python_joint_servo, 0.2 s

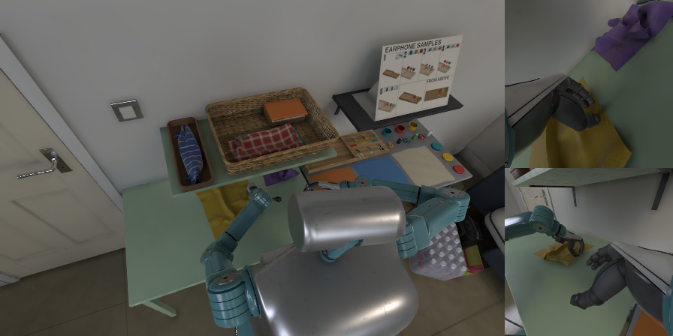R joints 41 83 -65 121 127 -22 -15, 371 -213 131, -24 66 -71, 93 38 4, 69, tips 15 4 124, 21 89 126, 4 89 125. L joints 41 5 -56 87 -3 -79 57, 521 3 14, 3 0 -100, -100 0 -3, 24, tips 16 -30 123, 21 -68 125, 4 -70 125. Torso joints 270. Base. Camera -12 260 1095, 53 -24 -81, -33 -94 6
right.servo_j([0.716, 1.441, -1.133, 2.105, 2.211, -0.380, -0.256])
right.gripper.move(0.069)
right.move_thumb(0.015, 0.004, 0.124)
right.move_index(0.021, 0.089, 0.126)
right.move_middle(0.004, 0.089, 0.125)
left.servo_j([0.711, 0.090, -0.984, 1.523, -0.050, -1.382, 0.998])
left.gripper.move(0.024)
left.move_thumb(0.016, -0.030, 0.123)
left.move_index(0.021, -0.068, 0.125)
left.move_middle(0.004, -0.070, 0.125)
torso.move(0.270)
base.move(0.000, 0.000, 0.000)

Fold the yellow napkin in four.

right.servo_j([0.716, 1.441, -1.133, 2.104, 2.210, -0.381, -0.255])
right.gripper.move(0.070)
right.move_index(0.021, 0.088, 0.126)
left.servo_j([0.709, 0.091, -0.986, 1.516, -0.051, -1.376, 1.000])
left.gripper.move(0.038)
left.move_thumb(0.015, -0.019, 0.125)
left.move_index(0.021, -0.073, 0.126)
left.move_middle(0.004, -0.074, 0.125)
